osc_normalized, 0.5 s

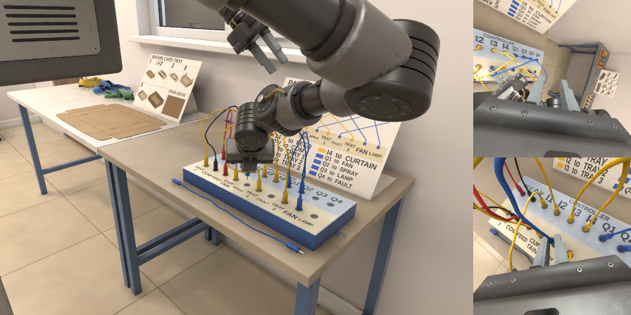R 495 -77 838, 45 46 -77, 71 -71 0, 11. L 534 -120 1105, 26 -62 -74, 0 -77 64, 30. Base. Camera -83 -601 1208, 65 64 -40, 70 -71 1

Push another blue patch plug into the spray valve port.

[0.000, -0.001, -0.092, 0.000, -0.019, 0.000, 1.00, 0.000, 0.000, 0.000, 0.000, 0.000, 0.000, 0.45, 0.000, 0.000, 0.000]
